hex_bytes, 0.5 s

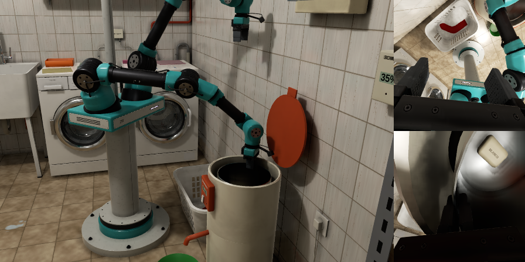R 275 722 1518, 0 100 0, -44 0 -90, 5. L 224 129 1769, 0 100 0, -45 0 -89, 94. Camera 1302, 0 34 94, 100 -1 0

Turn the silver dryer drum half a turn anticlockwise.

69D8347FF8107ED4F0F4C800800800800800802000
